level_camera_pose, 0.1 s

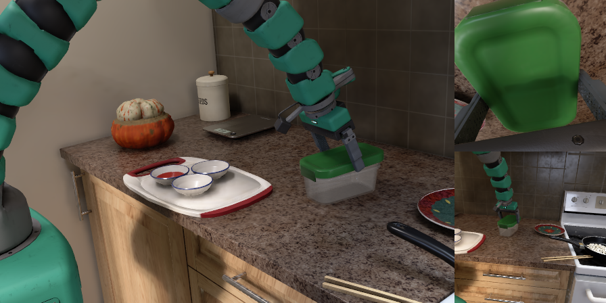R 207 360 1022, 35 92 17, -44 1 90, 97. Camera 1359, -2 30 95, 100 8 0
R552590505535592517456501590097

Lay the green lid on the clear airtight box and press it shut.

R552591506532593519456496590087
